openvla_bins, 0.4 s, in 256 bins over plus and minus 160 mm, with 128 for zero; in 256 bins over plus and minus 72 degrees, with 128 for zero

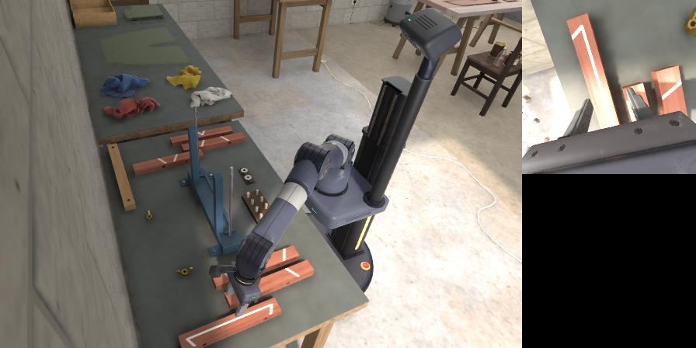R -74 360 996, -27 77 57, -43 -63 65, 58. Base. Camera 1789, 7 -74 -67

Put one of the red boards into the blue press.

125 151 132 127 127 130 136 128 128 128
